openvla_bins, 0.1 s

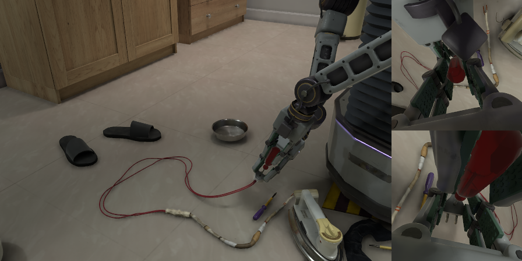R 206 125 1101, -68 73 -7, -70 -61 37, 33. L 227 65 1041, -29 72 63, 71 60 -36, 25. Camera 756, -2 -87 -49

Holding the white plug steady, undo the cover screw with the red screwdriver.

128 128 128 128 128 128 2 127 128 128 128 128 128 0
